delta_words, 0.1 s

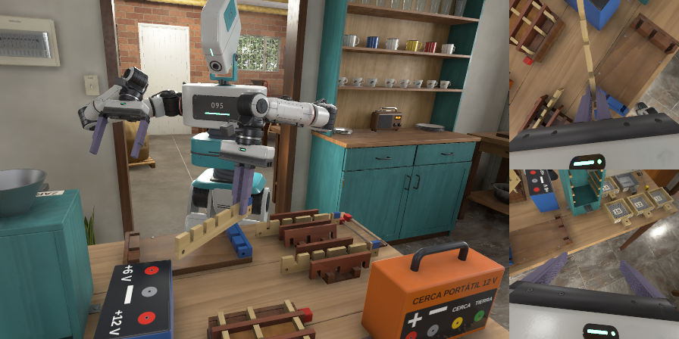R -419 255 914, -12 82 -56, -98 0 21, 128. L -25 335 710, -9 98 -16, -88 -1 47, 9. Base. Camera 486, 1 31 95, 100 -4 0

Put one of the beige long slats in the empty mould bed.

R right 0 L left 8 near 3 cw 9 close 9 B500500500
